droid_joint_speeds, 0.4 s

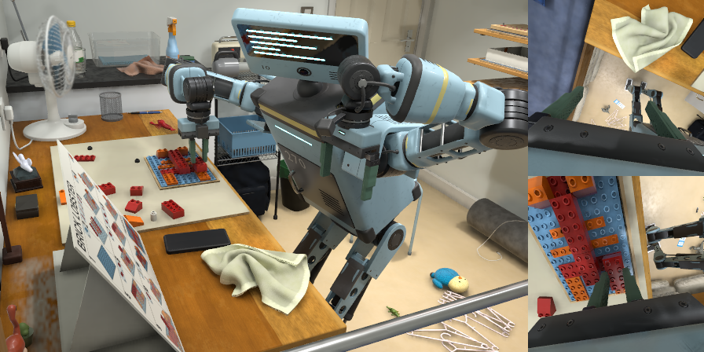R joints 134 53 -87 134 -73 94 2, 359 -202 61, 0 0 -100, -98 18 0, 25. L joints 37 121 22 116 131 -100 34, 333 384 227, 0 0 -100, 0 -100 0, 110. Torso joints 377. Base. Camera 973 1022 645, -52 -74 -42, -83 55 5

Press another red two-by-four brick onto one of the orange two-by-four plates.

[-0.05, 0.01, -0.03, 0.02, -0.07, -0.03, 0.00, 1.00, -0.01, 0.01, 0.00, 0.00, 0.00, 0.00, 0.00, 0.00, 0.000, 0.000, 0.000, 0.000]
